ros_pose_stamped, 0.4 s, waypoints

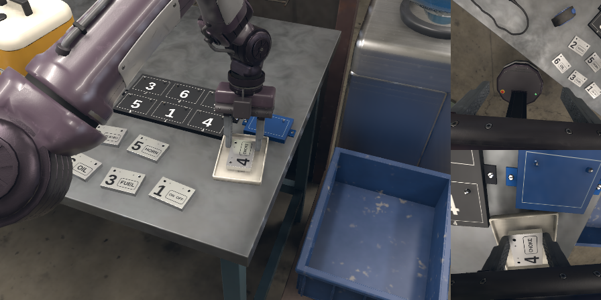R 396 -520 876, -24 10 -97, -38 -93 -1, 50. L 444 -32 1161, 0 0 -100, 0 -100 0, 110. Camera -236 -388 1536, 68 -10 -73, -19 -98 -4
right_pose: {position: {x: 0.3960, y: -0.5202, z: 0.8760}, orientation: {x: -0.973, y: 0.190, z: 0.127, w: 0.028}}
right_gripper: {position: 0.0498}
left_pose: {position: {x: 0.4439, y: -0.0318, z: 1.1615}, orientation: {x: -1.000, y: 0.000, z: 0.001, w: 0.001}}
left_gripper: {position: 0.1100}

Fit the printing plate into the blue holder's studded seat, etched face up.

right_pose: {position: {x: 0.4004, y: -0.5299, z: 0.9042}, orientation: {x: -0.949, y: 0.288, z: 0.122, w: 0.038}}
right_gripper: {position: 0.0398}
left_pose: {position: {x: 0.4430, y: -0.0310, z: 1.1620}, orientation: {x: -1.000, y: 0.000, z: 0.000, w: 0.000}}
